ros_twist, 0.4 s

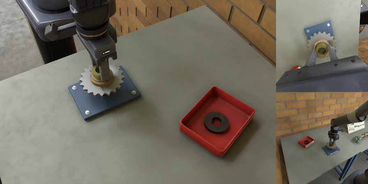R 474 -51 974, -1 1 -100, -100 5 1, 39. Camera 946 -237 1522, -52 32 -79, 54 84 -2

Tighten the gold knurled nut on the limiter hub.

twist: {linear: {x: 0.000, y: 0.000, z: -0.001}, angular: {x: -0.01, y: -0.01, z: -2.08}}
gripper: {position: 0.030}
